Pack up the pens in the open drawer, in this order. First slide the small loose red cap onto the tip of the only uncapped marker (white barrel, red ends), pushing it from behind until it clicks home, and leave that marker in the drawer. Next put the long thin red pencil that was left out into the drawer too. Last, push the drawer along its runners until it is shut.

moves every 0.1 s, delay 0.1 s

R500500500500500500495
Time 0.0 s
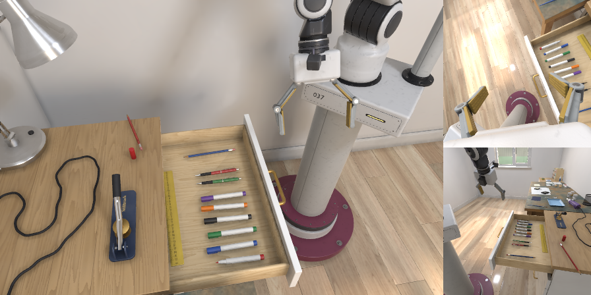C547 R558626386512588455401514500144

R493502501501498504500
R484505503501495509486
R471509505503490516500
R461512508504487521481
R454514509506484525500
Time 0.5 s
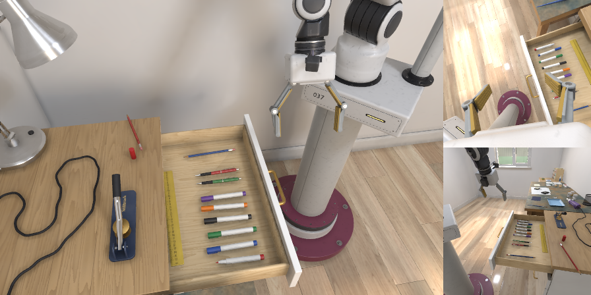C547 R552628387506590457400503493126

R452514510507483526492
R451515510509482526500
R450515510510482526492
R449515510511482525500
R449515510512481525491
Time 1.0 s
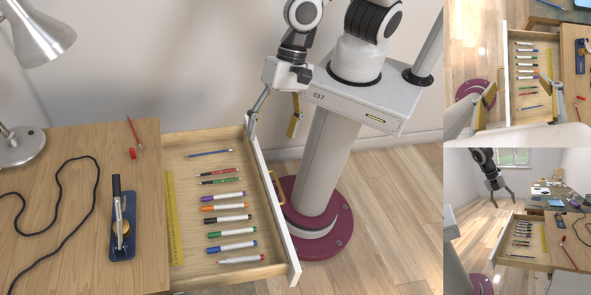C547 R532634391482592466411470466105

R448516510513481525500
R448516510514481524491
R447516510515481524500
R447516511516481523491
R446516512517481523500
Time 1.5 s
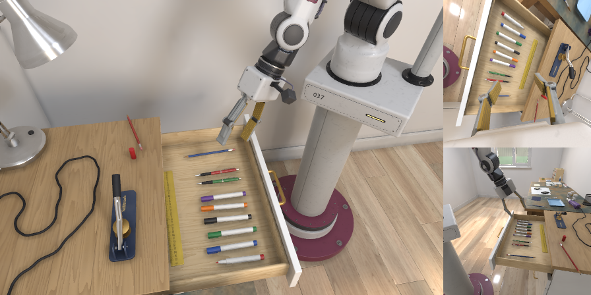C547 R510641395459588476438454437082

R446516511517481522491
R445516511518481522500
R445516511519482522491
R445516511519482522500
R445516511520483522491
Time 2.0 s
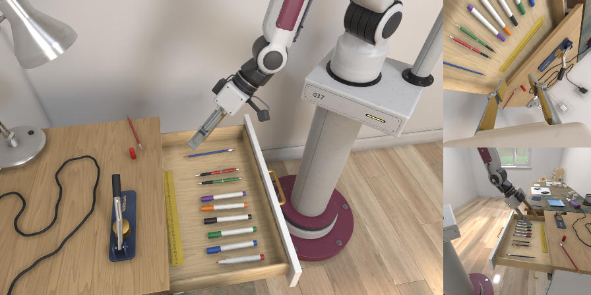C547 R487648401439577483473460412058

R445516510520483522500
R445516510520484522492
R447515510520485522500
R449514510519486521500
R458512508516489518500
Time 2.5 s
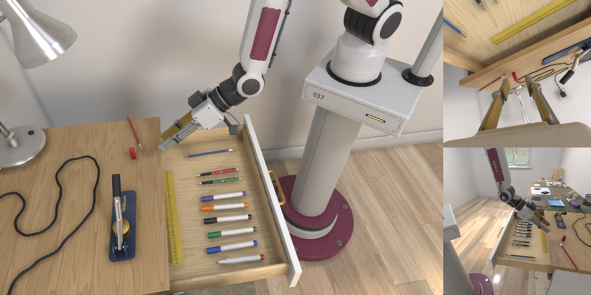C547 R464654405421560487505485401040

R470509506511493513500
R483505503506496508500
R492502502503498504497
R496500501
hold
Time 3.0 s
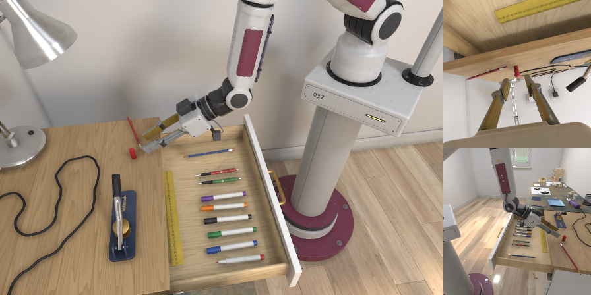C547 R454657407414550487515500401040

hold
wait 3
R493504498
R486508496
R478511495
R476511494
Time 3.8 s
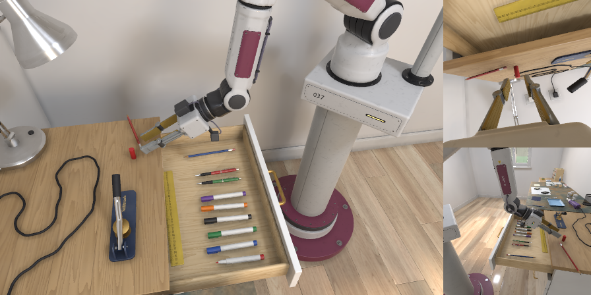C547 R452658407414550487515500401037

R478509495
R483507496
R490504498
hold
hold
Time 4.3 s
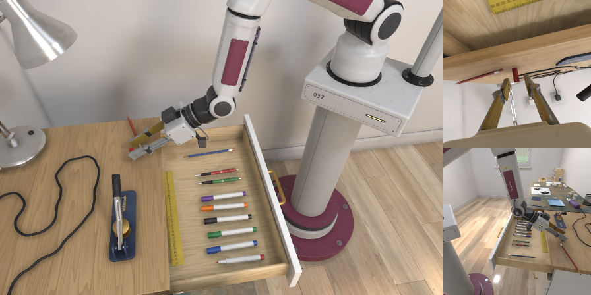C547 R443662405414550487515500401037

R500500500500500500474
hold
hold
hold
hold
hold
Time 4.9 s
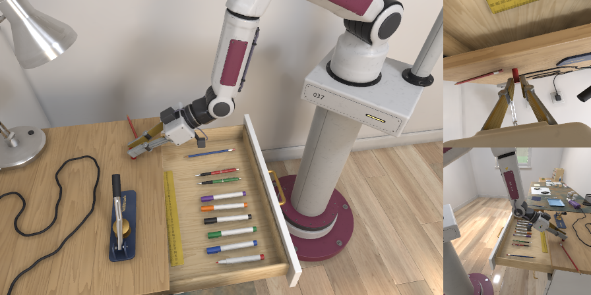C547 R443662405414550487515500401014

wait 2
R505488500502502500500
R512477498504504500500
R526474487506503498500
R538483474508502495500
R547494462509500493500
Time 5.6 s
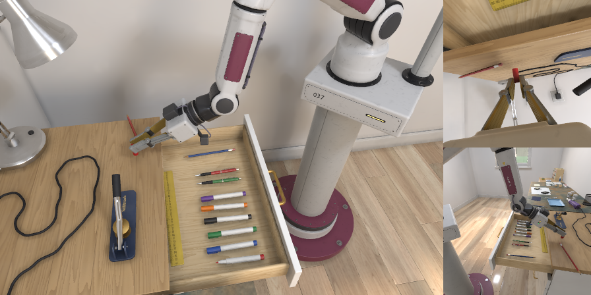C547 R446656404414551491513503401014

R550500456509500493500
R551504454508499492500
R549505453507499492500
R547506451506499492500
R544508449504499492500
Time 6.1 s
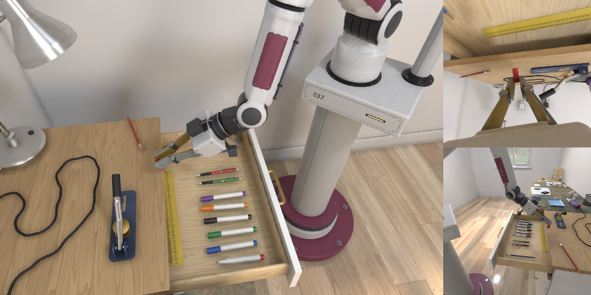C547 R467656387420560497514514402014

R542511447502499491500
R538512446500499491500
R535513443499499490500
R533514442498500490500
R531516441496500489500
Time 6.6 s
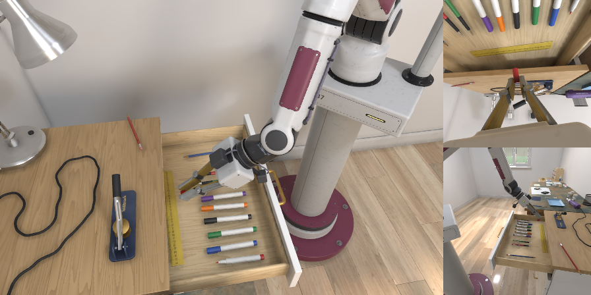C547 R483660364428569498517515403014

R530518441495500489500
R524525447494500489500
R518534454494502488500
R507542470495504488500
R498544483496505489500
